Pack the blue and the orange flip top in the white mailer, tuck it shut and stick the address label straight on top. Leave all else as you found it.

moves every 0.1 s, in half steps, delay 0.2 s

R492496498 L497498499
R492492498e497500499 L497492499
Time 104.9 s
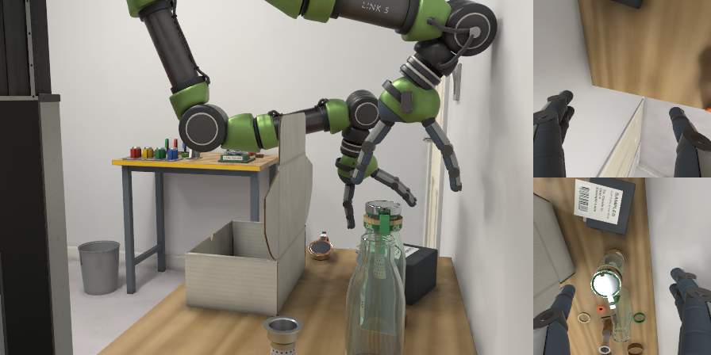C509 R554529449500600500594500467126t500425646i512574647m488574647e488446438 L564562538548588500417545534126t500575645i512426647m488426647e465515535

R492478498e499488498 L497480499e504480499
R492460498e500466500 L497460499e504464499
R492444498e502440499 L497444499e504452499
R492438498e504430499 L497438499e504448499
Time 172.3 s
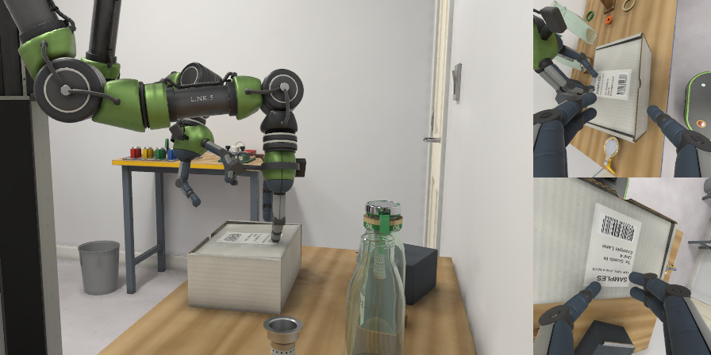C509 R503556488496594533486467593039t500462648i512518647m488518646e419497467 L474542512542575448419556515069t500543646i512457647m488457647e390498580

R495516496447474486500t500516497 L558478596497500485500
R494522499467484491500t500512497 L557478594500500486500
R494524499 L550482584501498487500
R496522498 L539486563500498490500
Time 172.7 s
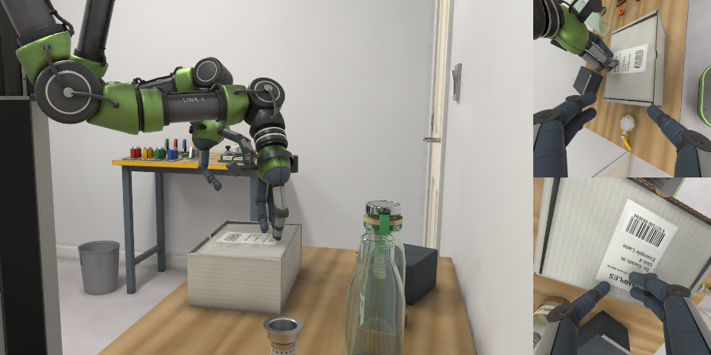C509 R503559487502600501469500595022t500478646i512518647m488518646e416497471 L484538530548570447424563514069t500544646i512457647m488457647e386498570

R497516499500500500500 L524492539500498493500
R497516499t500499500 L512496518
R497512499t500503500i500497500m500498500 L506498505
R494498499t500507498i500495499m500495499
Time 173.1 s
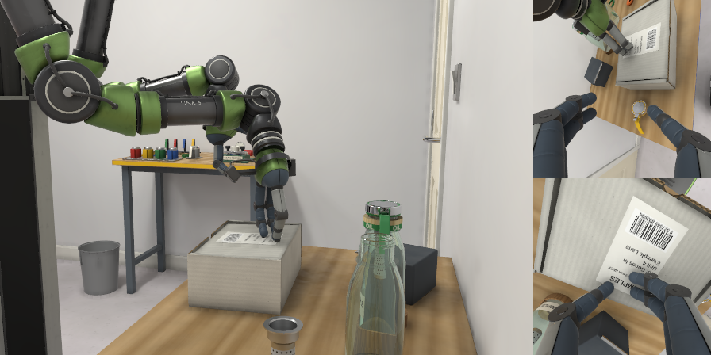C509 R503561487503600499468502595021t500480645i512518646m488518646e416497471 L489536539552567447427567514069t500544646i512457647m488457647e388499566

R488488501t500511497i500491498m500492498 L502500499500500500500
R472482505t500509497
R457484508t500495502i500505501m500504501
R448498509
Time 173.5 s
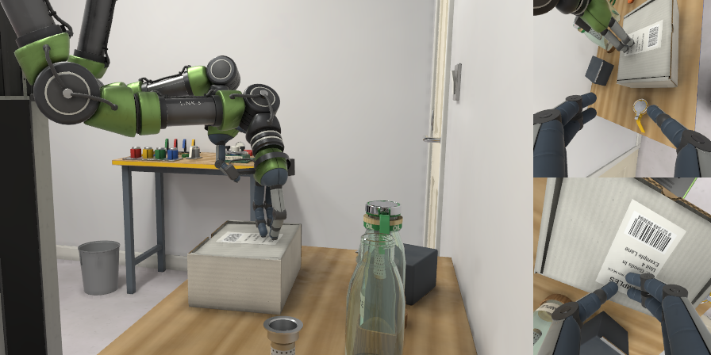C509 R501559487502600499468501595005t500489642i512511645m488511645e414498471 L490536539552567447427567514069t500544646i512457647m488457647e388499566

R454510507
R473520504i500503501m500503501
R489524502
R498520501
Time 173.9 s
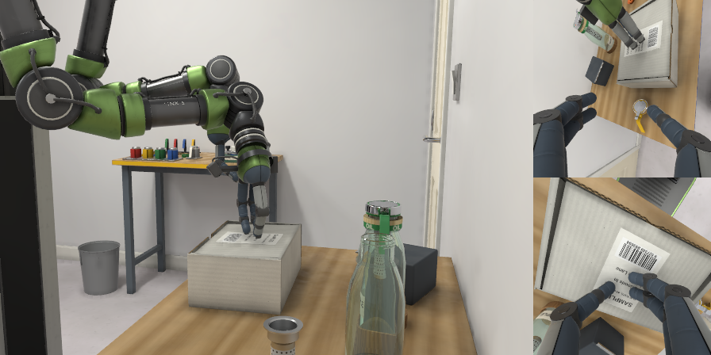C509 R493560488503600499468501595019t500481645i512518646m488517646e408500469 L489536539552567447427567514069t500544646i512457647m488457647e388499566

hold
hold
R499510498t500500501
R497498499m500502501
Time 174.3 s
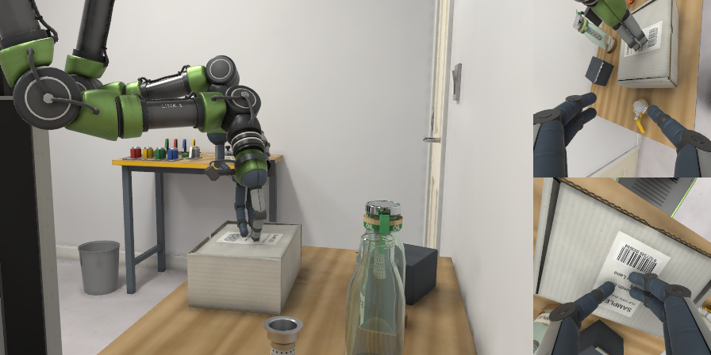C509 R493561488503600499469502595019t500481645i512517646m488517646e408500469 L489536539552567447427567514069t500544646i512457647m488457647e388499566

R488488501
R472482505
R457484508m500500499
R451496509m500499500
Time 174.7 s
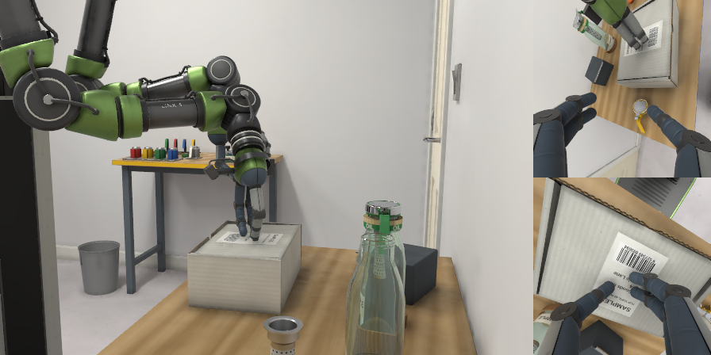C509 R492560489502600499468501595020t500481646i512518647m488518647e407500469 L490536539552567447427567514069t500544646i512457647m488457647e388499566

R455510509
R473522504
R488526501
R498518501
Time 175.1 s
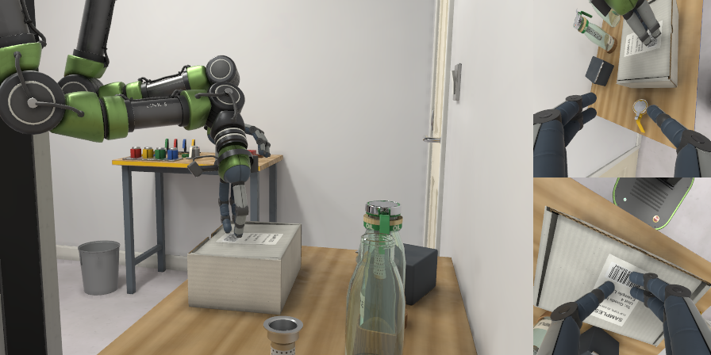C509 R484561490503600499468501595020t500481646i512518647m488518647e401501467 L489536539552567447427567514069t500544646i512457647m488457647e388499566

R498516501
hold
Rm500501500
hold
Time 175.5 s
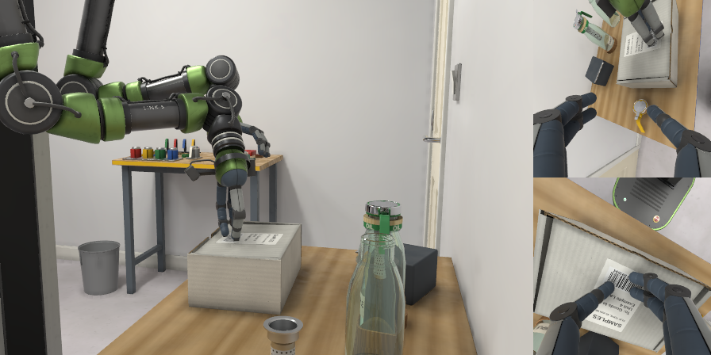C509 R484561490503600499469502595020t500481645i512518647m488517646e401501467 L489536539552567447427567514069t500544646i512457647m488457647e388499566

hold
hold
hold
L503498501
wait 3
Rm500501501
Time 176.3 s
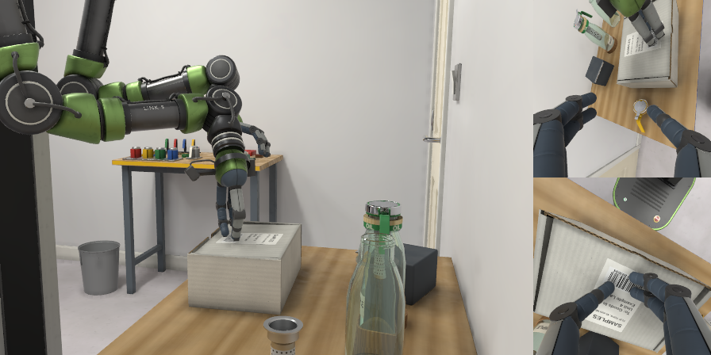C509 R484561490503600499469502595020t500481645i512518647m488518646e401501467 L490535539552567447427567514069t500544646i512457647m488457647e389499566

R500512500t500495501i500505500m500506501
R500502500t500485501i500516500m500517501
R499486498t500474500i500523500m500524500
R496458491503500501500t500473499i500522499m500527499
R491432477506500498500t500486499i500510500m500514499
R478424447515500497500t500499500i500501500m500502500
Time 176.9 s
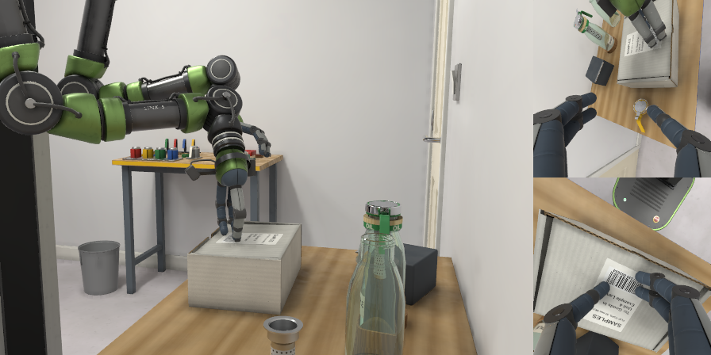C509 R484560490502600499468501595053t500464646i512534647m488534647e401502467 L490536539552567447427567514069t500544646i512457647m488457647e389499566

R466432414524500496500t500505500m500495500
R458440393528500495500t500505500
R458446386530500494500m500497500
R458450386529500492500 L499500498
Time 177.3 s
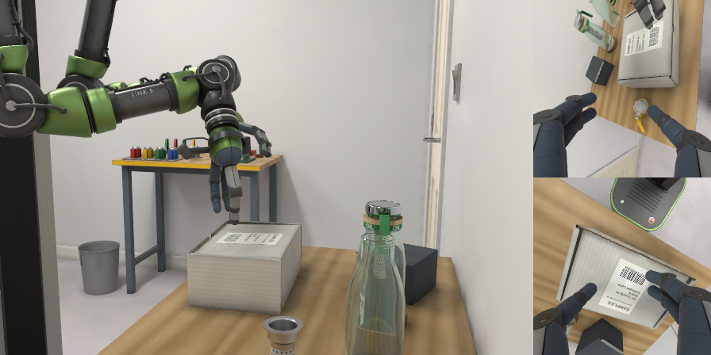C509 R481547480504599510468492595064t500458645i512539647m488540646e390503460 L490535539552567447427567514069t500544646i512457647m488457647e389499566

R461454393527500494500
R468462415521500495500
R478474443514500495500
R487486470
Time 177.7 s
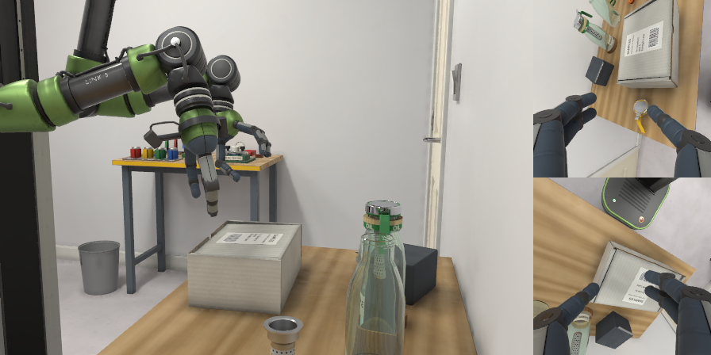C509 R474538460508596529468475591061t500460645i512539647m488538646e379503459 L490535539552567447427567514069t500544646i512457647m488457647e389499566

hold
hold
hold
hold
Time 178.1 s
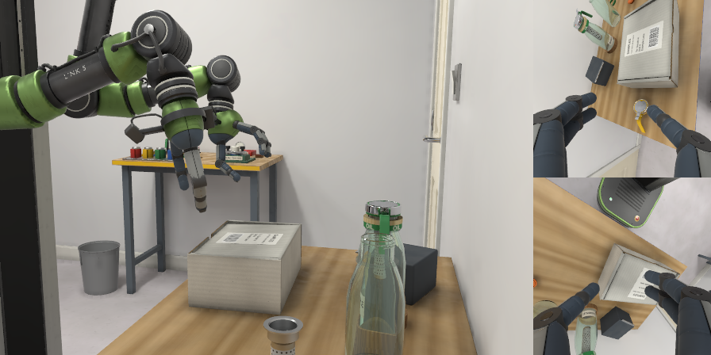C509 R472536454509594533467472590061t500460645i512539647m488538646e378502460 L490536539552567447427567514069t500544646i512457647m488457647e389499566

hold
L496500501
R498500501
hold
hold
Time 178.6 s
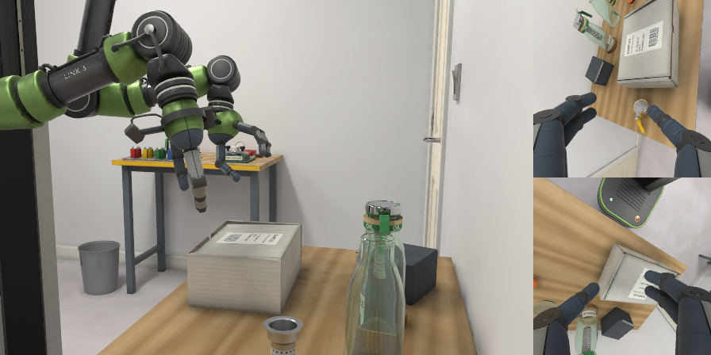C509 R472536454509594532467472590061t500460645i512539647m488538646e378502460 L490536539552567447427567514069t500544646i512457647m488457647e388499566

hold
hold
hold
hold
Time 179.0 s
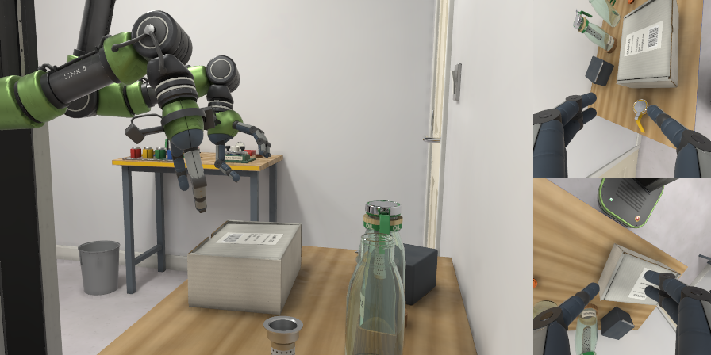C509 R472536454509594532467472590061t500460645i512539647m488538646e378502460 L490536539552567447427567514069t500544646i512457647m488457647e388499566

hold
hold
hold
hold
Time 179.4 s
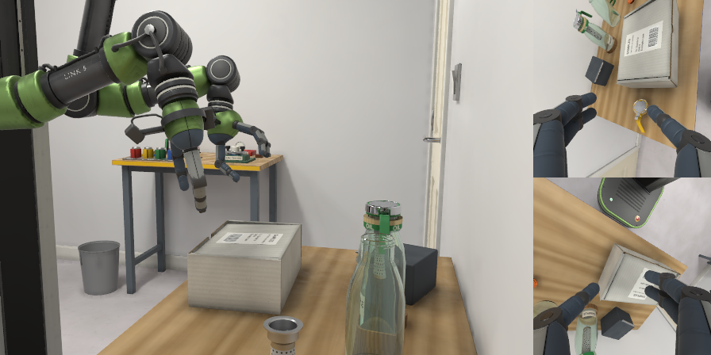C509 R472536454509594532467472590061t500460645i512539647m488538646e378502460 L490536539552567447427567514069t500544646i512457647m488457647e388499566

done
